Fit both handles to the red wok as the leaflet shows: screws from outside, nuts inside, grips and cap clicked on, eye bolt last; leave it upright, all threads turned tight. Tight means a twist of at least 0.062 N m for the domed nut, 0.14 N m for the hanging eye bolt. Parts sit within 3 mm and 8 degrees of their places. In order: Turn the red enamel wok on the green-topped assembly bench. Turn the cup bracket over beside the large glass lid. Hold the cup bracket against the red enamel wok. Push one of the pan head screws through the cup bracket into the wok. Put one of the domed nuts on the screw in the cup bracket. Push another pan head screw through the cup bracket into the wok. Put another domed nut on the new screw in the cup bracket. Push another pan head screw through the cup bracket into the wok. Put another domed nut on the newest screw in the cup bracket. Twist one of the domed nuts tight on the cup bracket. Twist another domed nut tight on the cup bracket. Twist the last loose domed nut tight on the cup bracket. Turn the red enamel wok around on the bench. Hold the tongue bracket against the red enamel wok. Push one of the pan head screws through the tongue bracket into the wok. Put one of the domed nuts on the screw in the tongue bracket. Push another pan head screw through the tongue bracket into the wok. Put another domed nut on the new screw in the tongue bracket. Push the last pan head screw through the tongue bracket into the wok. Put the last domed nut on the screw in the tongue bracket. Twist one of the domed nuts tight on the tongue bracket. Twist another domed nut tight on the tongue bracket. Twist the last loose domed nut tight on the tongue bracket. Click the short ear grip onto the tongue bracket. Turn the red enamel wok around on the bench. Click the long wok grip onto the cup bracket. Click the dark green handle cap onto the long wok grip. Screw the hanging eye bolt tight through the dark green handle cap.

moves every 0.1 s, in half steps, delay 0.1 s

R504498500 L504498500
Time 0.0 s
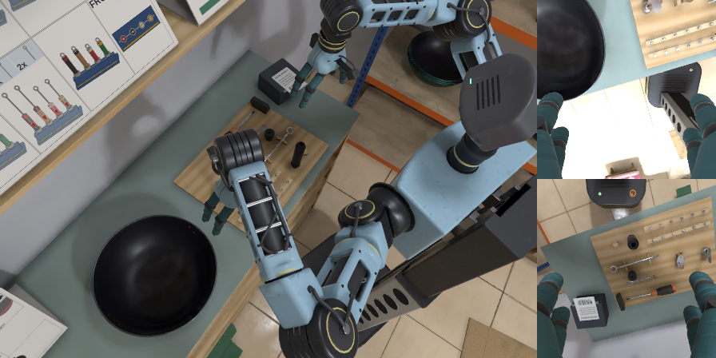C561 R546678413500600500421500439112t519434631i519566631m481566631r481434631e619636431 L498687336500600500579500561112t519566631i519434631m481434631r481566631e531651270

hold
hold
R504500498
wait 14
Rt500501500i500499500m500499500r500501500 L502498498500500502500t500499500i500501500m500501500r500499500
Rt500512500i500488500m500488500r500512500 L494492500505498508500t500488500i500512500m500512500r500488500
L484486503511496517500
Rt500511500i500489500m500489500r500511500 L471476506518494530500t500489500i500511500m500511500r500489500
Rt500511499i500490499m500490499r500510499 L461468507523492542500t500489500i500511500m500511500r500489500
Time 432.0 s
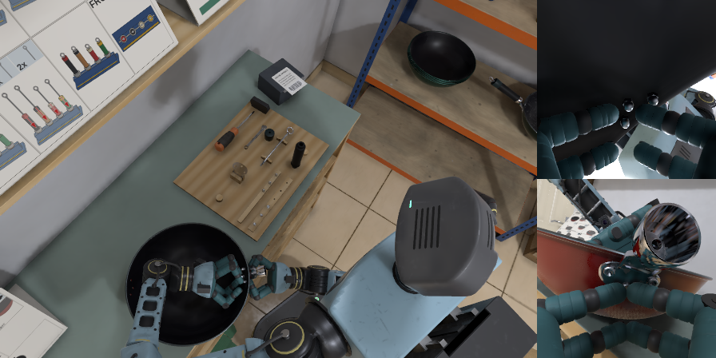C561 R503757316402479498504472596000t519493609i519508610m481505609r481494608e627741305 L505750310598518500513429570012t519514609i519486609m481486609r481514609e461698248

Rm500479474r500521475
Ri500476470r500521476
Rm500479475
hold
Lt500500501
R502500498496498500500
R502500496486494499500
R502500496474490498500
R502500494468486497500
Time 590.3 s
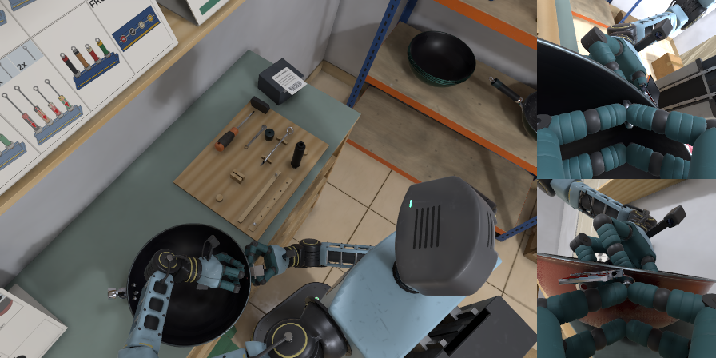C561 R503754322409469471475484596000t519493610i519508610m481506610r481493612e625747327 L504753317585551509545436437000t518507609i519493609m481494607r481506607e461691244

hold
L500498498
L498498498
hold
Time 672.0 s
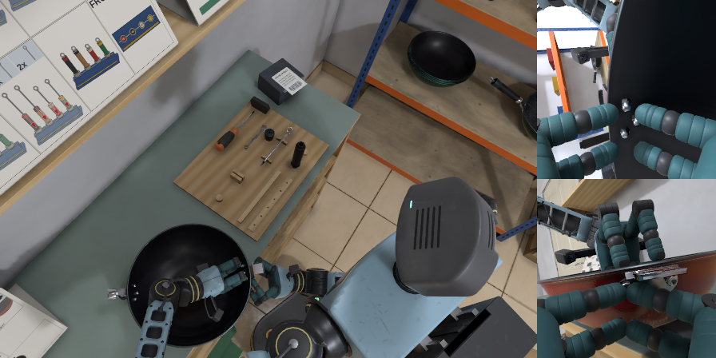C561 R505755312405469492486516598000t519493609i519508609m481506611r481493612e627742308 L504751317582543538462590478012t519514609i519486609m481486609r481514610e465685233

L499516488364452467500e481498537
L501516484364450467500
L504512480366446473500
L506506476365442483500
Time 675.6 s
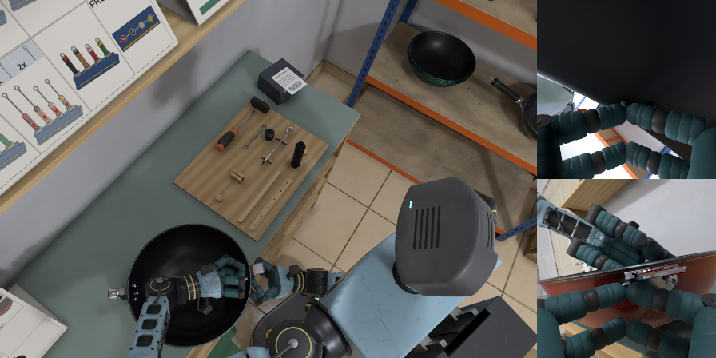C561 R505755312405469492487516598000t519492609i519508609m481506611r481493612e627742307 L507747316592523532461559570000t519507610i519493609m481495608r481505608e462687239

L506498496520510506500t500489490i500515488m500513488r500487488
L509496491557530515500
L509494485593546520500
L510496481615554517500
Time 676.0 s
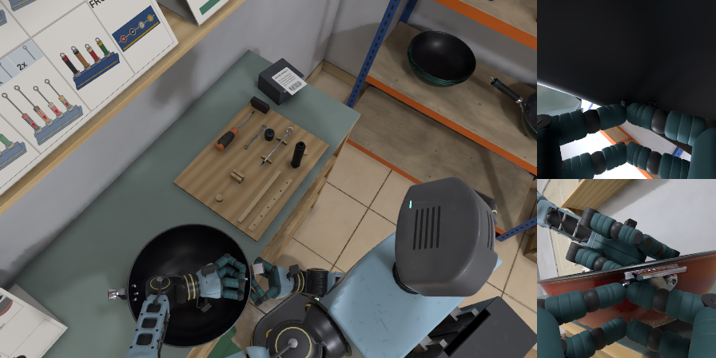C561 R505755312405469492486516598000t519492609i519508609m481506611r481493612e627742307 L507746315593523528465545582000t519507610i519493609m481495608r481505608e462687239

L508498479625556512500
L506502478630558511500
L504506478630560509500
L502510480630562511500e493516540
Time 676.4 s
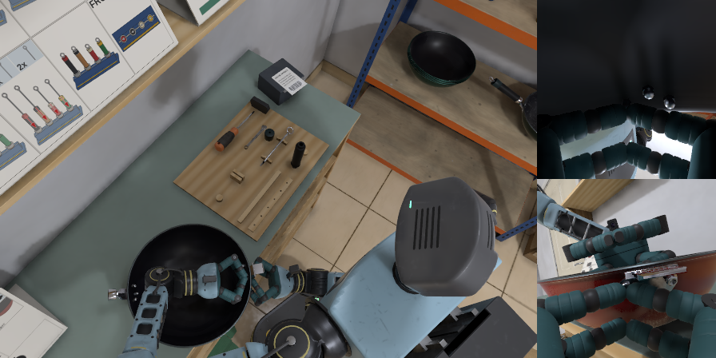C561 R505755312405469492487516598000t519492609i519508609m481506611r481493612e627742307 L508746312598517511493479597000t519507610i519493609m481495608r481505608e461690244

L501510484607554511500e493508534
L501508490570536508500
hold
hold
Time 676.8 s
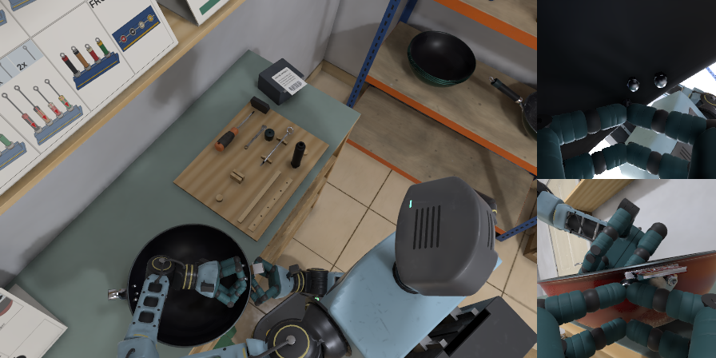C561 R505755312405469492487516598000t519492609i519508609m481506611r481493612e627742307 L507747309598521495518431571000t519507610i519493609m481495608r481505608e460692249

hold
hold
L502506496540520507500
L501512492579538512500
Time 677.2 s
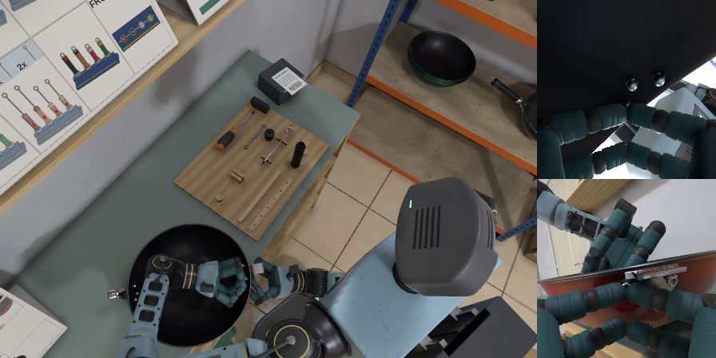C561 R505755312405469492486516598000t519492609i519508609m481506611r481493612e627742307 L507747309598521494520430568000t519507610i519493609m481495608r481505608e460692250

L499518492613552519500
L496520494625558522500
L496520498631556523500
L496520502633554523500
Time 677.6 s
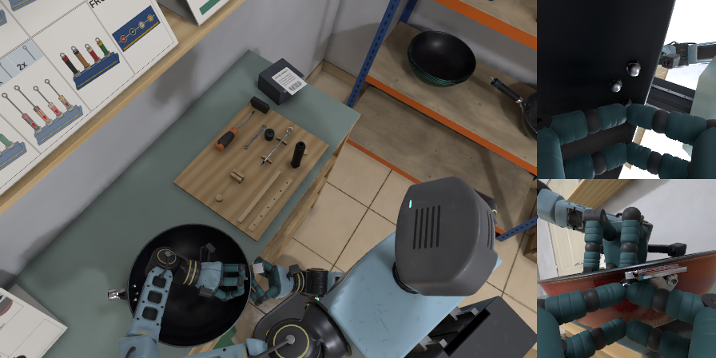C561 R505755312405469492486516598000t519492609i519508609m481506611r481493612e627742307 L507749308593535486537409520000t519507609i519493609m481495608r481505608e460692249

L496520506633552519500
L495518508625550516500
L497512508591538511500
hold
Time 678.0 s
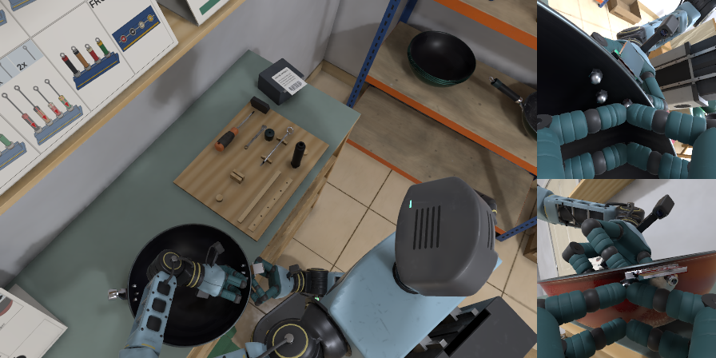C561 R505755312405469492486516598000t519492609i519508609m481506611r481493612e627742308 L505753309584555495540433438000t519506609i519493609m481495608r481505608e461690243

L502504502
hold
hold
hold
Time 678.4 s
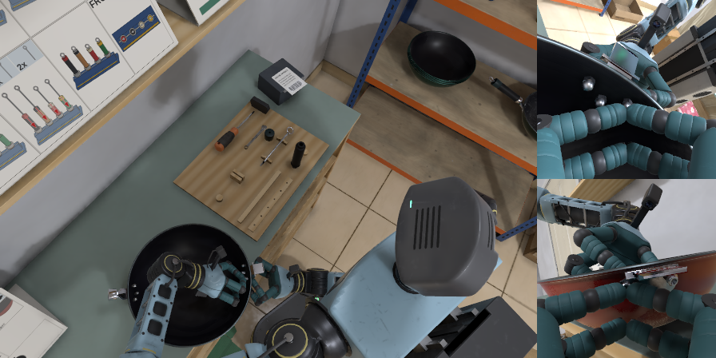C561 R505755312405469492486516598000t519492609i519508609m481506611r481493612e627742307 L505754309582557498537444426000t519507609i519493609m481495608r481505608e462690241

hold
Lt500494496i500508495m500507495r500493495
Lt500500501i500499500m500500501r500500501
Lt500502500i500498500m500498500r500502500
Lt500505500i500495500m500496499r500504499
Lt500508500i500494500m500493499r500507499
Lt500507500i500495500m500494500
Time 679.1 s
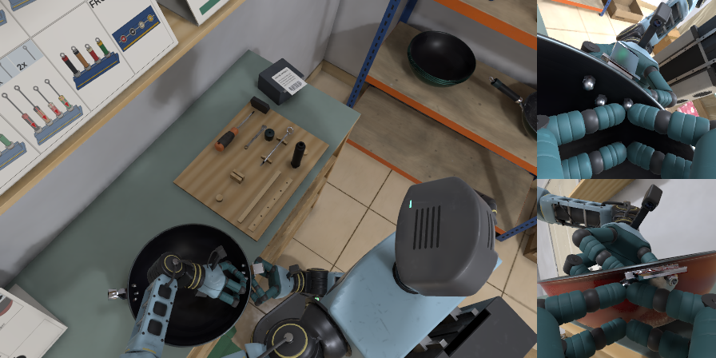C561 R505755312405469492486516598000t519492609i519508609m481506611r481493612e627742307 L505754309582557498537443427003t519510609i519490609m481492608r481508609e462690242

L502498500500500500500t500503500m500495501
hold
hold
Li500499500
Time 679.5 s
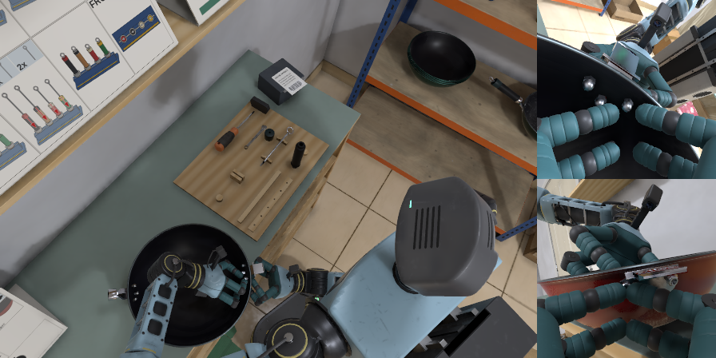C561 R505755312405469492486516598000t519492609i519508609m481506611r481493612e627742307 L505754309582557498537443427011t519514609i519487609m481487609r481513609e461690242

L502496496478492498500
L503490492438476495500i500499500e492496521
L505484490400462490500
L507480493375452486500
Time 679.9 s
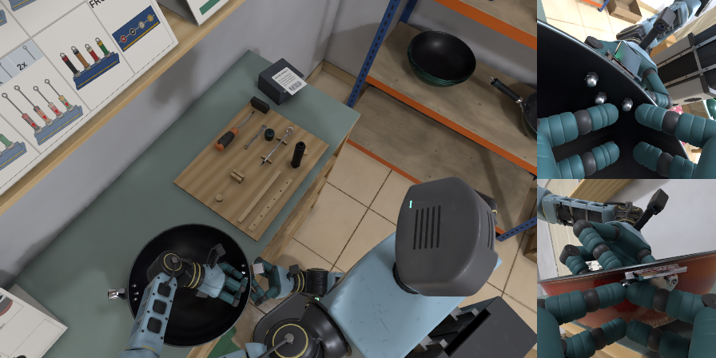C561 R505755312405469492486516598000t519492609i519508609m481506611r481493612e627742307 L505754309583555495539435434012t519514609i519486609m481486609r481514609e461690243

L508478495365448481500
L510478499361444479500
L510478503361442477500
L509480507361438477500
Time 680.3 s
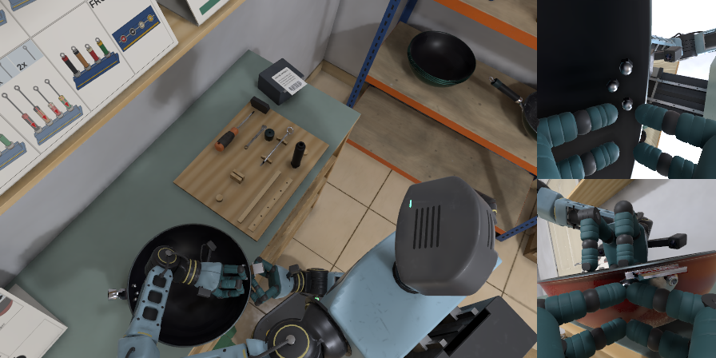C561 R505755312405469492487516598000t519492609i519508609m481506611r481493612e627742307 L506750308591539486540409504012t519514609i519486609m481486609r481514609e460691249

L509480511363436479500
L509484515365434481500
L507486519365434485500e504484470
L506490521364436489500e505478466
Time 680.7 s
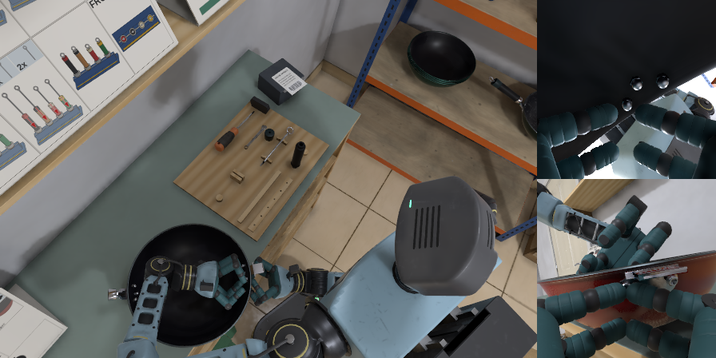C561 R505755312405469492486516598000t519492609i519508609m481506611r481493612e627742307 L507746310598518500510445583012t519514609i519485609m481486609r481514609e460692248

L502494522364438489500e505474466
L500498522365440487500
L496504522365438483500
L494506520367436477500
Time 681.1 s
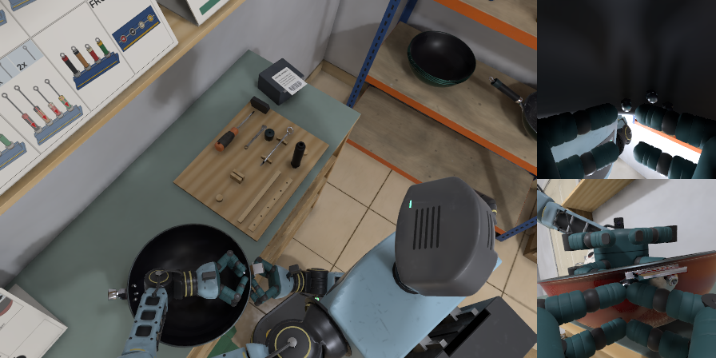C561 R505755312405469492486516598000t519492609i519508609m481506611r481493612e627742307 L507746314596520520477517596012t519514609i519485609m481486609r481514609e461689243

L493510515370432473500
L493512513372432474500
L493516509372434476500
L494518505369438477500
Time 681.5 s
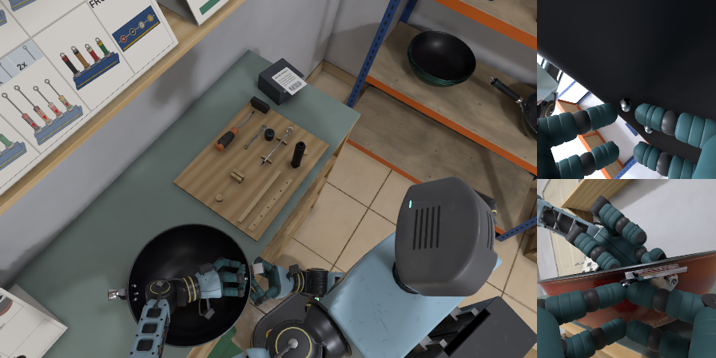C561 R505755312405469492486516598000t519492609i519508609m481506611r481493612e627742307 L505748317588528537456577546012t519514609i519485609m481486609r481514609e463686237

L494520502369442477500
L492520499367444477500
L494518496368448475500
L497518492366452471500
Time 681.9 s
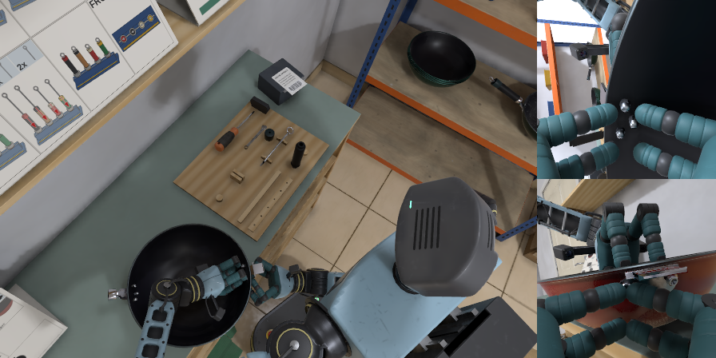C561 R505755312405469492486516598000t519492609i519508609m481506611r481493612e627742308 L504751317581545538465588469012t519514609i519485609m481486609r481514609e465685233

L499516486364452467500
L501516482364448467500e483500539
L504512480366444473500e485494533
L506506478365442481500
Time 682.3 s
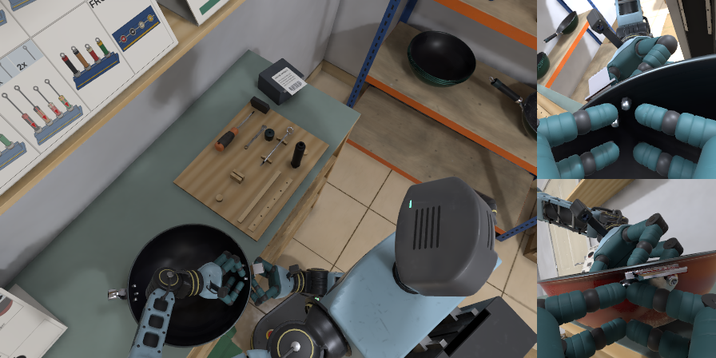C561 R505755312405469492486516598000t519492609i519508609m481506611r481493612e627742307 L503754315582553522495545411012t519514609i519485609m481486609r481514609e463685237

L506502480387452489500
L505500486426468494500
hold
hold
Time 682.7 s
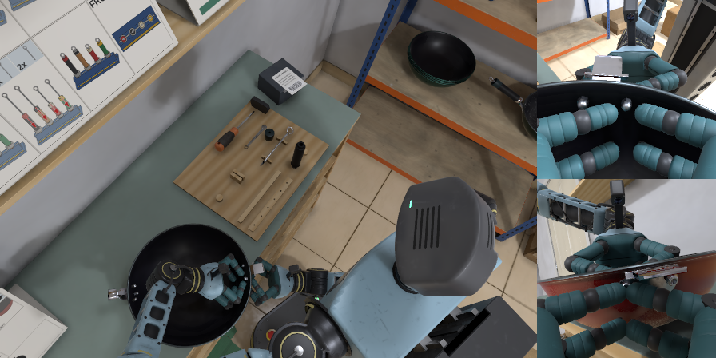C561 R505755312405469492486516598000t519492609i519508609m481506611r481493612e627742307 L504755312582557510520489403012t519514609i519485609m481486609r481514609e461684241

hold
hold
L502498500500502502500t500495500i500505500m500505500r500495500
hold
Lt500495500i500505500m500505500
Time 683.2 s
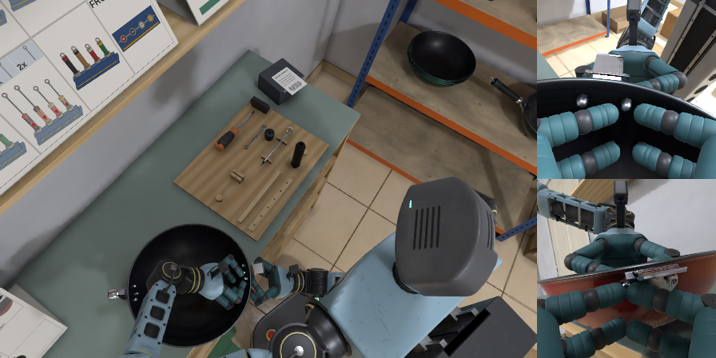C561 R505755312405469492486516598000t519492609i519508609m481506611r481493612e627742307 L504755311582557510521486403011t519513609i519486609m481487609r481513609e461684241

L504498500t500495500i500505500m500505500r500495500
Lt500495500i500505500m500505500r500495500
L504498500504502500500i500505500r500495500
L504498506534514501500t500498497i500504497m500503497r500497497
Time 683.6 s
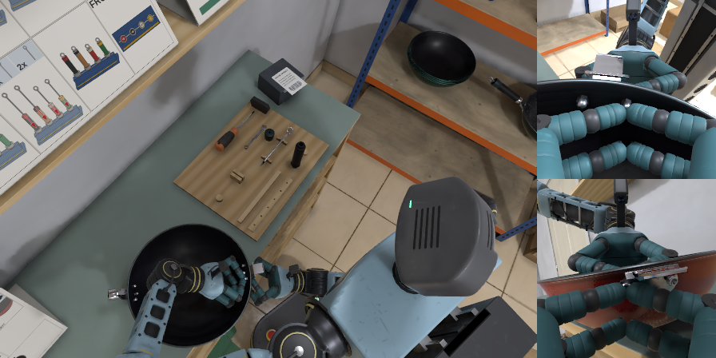C561 R505755312405469492486516598000t519492609i519508609m481506611r481493612e627742307 L504755311581557509521486403000t519507610i519492610m481493609r481507609e461684241

L503500512570530504500i500504496
L503498516598542508500t500495496i500507495m500506496r500495496
L503496518609548515500
L503492518611546521500
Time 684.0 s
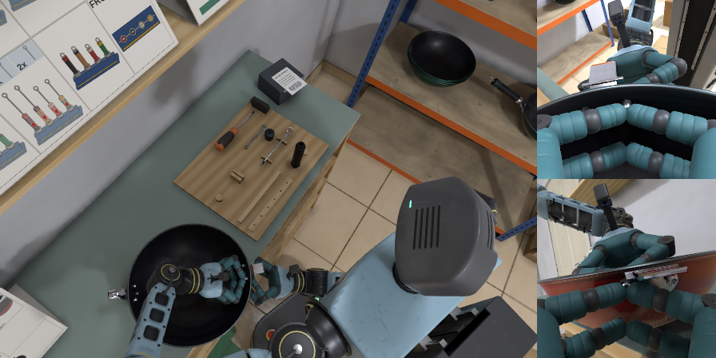C561 R505755312405469492486516598000t519492609i519508609m481506611r481493612e627742307 L504755314582554517505523403000t519507609i519493609m481494608r481506608e461684240

L503488516606542527500t500495497i500508495m500506496r500494496
L503490510578530522500t500494497i500509494m500507495r500493496
Lt500494496i500509493r500492495
Lt500493495i500510492m500508494r500492494
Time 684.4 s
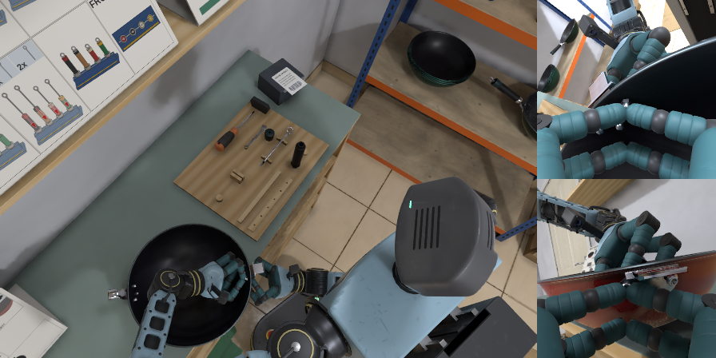C561 R505755312405469492486516598000t519493609i519508609m481506611r481493612e627742308 L504754316580553527482565427000t519507609i519493610m481495609r481506608e463685236

hold
L504500500502500500500i500511491m500509493r500491493
hold
Lt500492494i500512490m500510492r500490492
hold
Lt500491493i500513489m500511491r500489491
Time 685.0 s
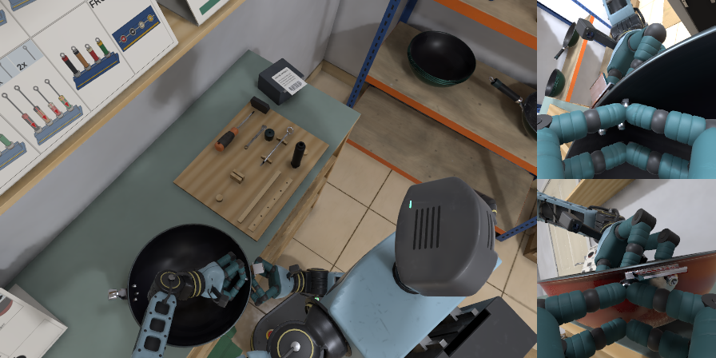C561 R505755312405469492486516598000t519492609i519508609m481506611r481493612e627742307 L504753316580552529478571433000t519506609i519493610m481495609r481505608e463685235

L504498502512504503500
L506492504547516512500i500514487m500512489r500488490
L507486507585530519500
L509482507612542523500t500490491i500515486m500513488r500488489
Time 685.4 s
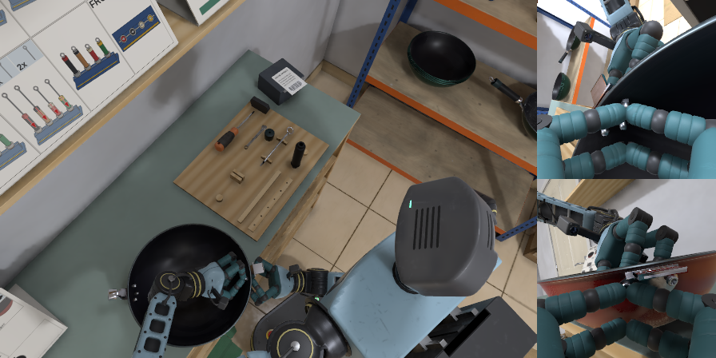C561 R505755312405469492486516598000t519492609i519508609m481506611r481493612e627742307 L504753317580551532474578443000t519506609i519493610m481495608r481505608e464685235

L510480503623548522500
L510480501627550520500
L512480497627552520500
L513480493625558520500e485508531
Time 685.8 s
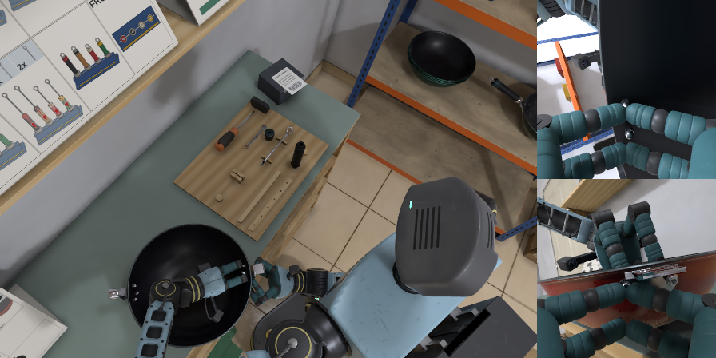C561 R505755312405469492486516598000t519492609i519508609m481506611r481493612e627742307 L505749317584536540457590510000t519507610i519493609m481495608r481505608e464685233

L513484493613556521500e485510537
L510488495579542514500
hold
hold
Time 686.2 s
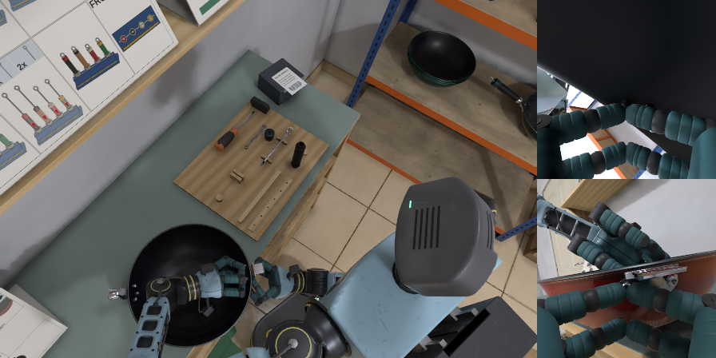C561 R505755312405469492487516598000t519492609i519508609m481506611r481493612e627742307 L506747316591524533459565564000t519506609i519492610m481495608r481505608e462687238

Lt500490493i500516485r500487489
hold
Rt500503498r500501500
Rt500501499i500498498m500499499
Rt500499500i500501500m500501500r500499500
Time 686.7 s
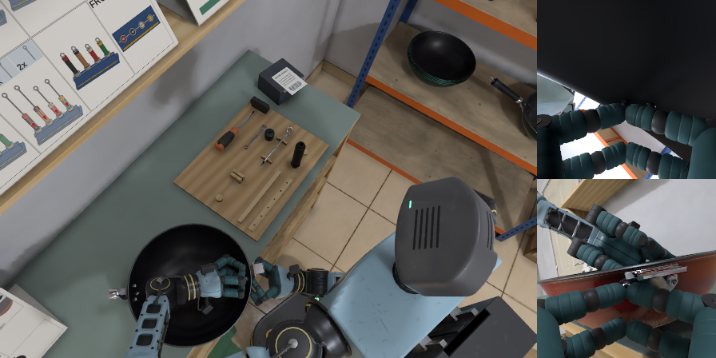C561 R505755312405469492487516598000t519492609i519508609m481506611r481493613e627742307 L507747316592523531461560570000t519506608i519492610m481495608r481505608e462687239

Rt500497500i500503500m500503500r500497499
Rt500495500i500505500m500505500r500495499
Rt500492500i500508500m500508499r500491498 Li500514488m500513489
Rt500496500m500506499r500494498
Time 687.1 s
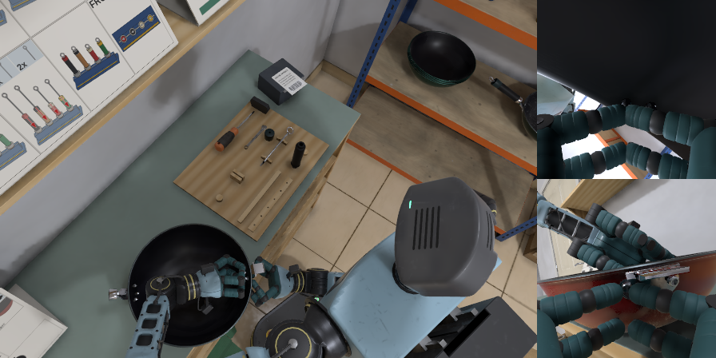C561 R505755312405469492486516598006t519489609i519511609m481510611r481490612e627742307 L507747316592523531461560570000t519504607i519494608m481495608r481505608e462687239

Ri500502500r500497498 Lm500514488
Rm500501499r500500498
hold
hold
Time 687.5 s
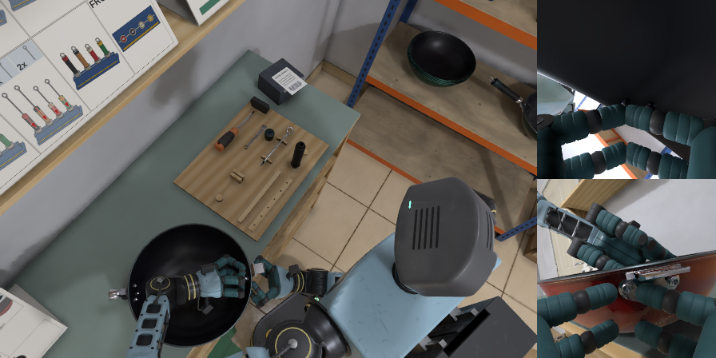C561 R505755312405469492486516598013t519486609i519515609m481514610r481486610e627742307 L507747316592523531461560570000t519504607i519494608m481495608r481505608e462687239

R504500500502500500500
R504500500502500498500
R504498500504500496500
R504498500504500494500
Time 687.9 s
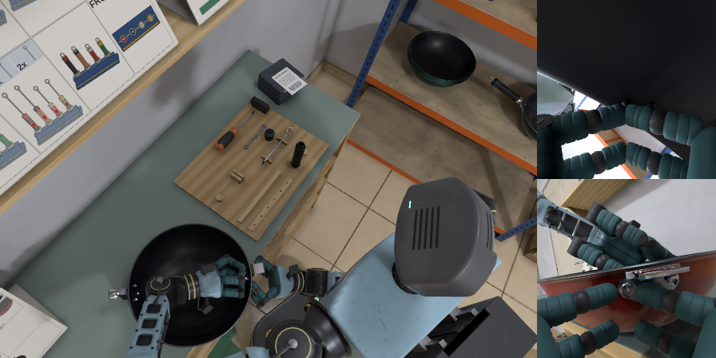C561 R505755312405470492487515598012t519486609i519514609m481514609r481486609e627742308 L507747316592523531461560570000t519504607i519494608m481495608r481505608e462687239

R504498500504500494500
R504498500504500494500
hold
hold
